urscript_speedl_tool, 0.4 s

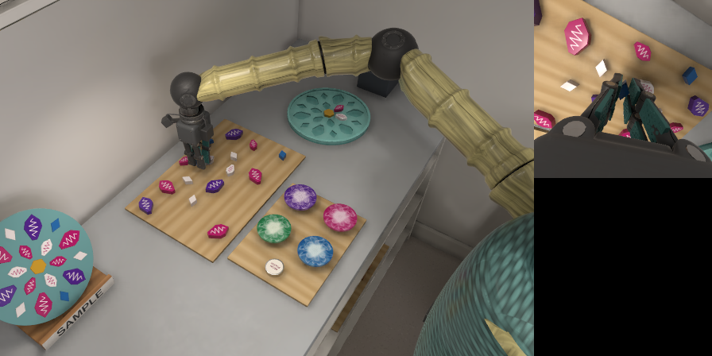R -186 954 946, 1 100 -1, 45 0 89, 14. Base. Camera 1823, 0 74 68, 100 0 0

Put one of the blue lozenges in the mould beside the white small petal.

speedl(in_tool([-0.110, 0.141, -0.067, 0.00, 0.00, -0.02]), a=5)
rq_move(254)
set_base([0.000, 0.000, 0.000])
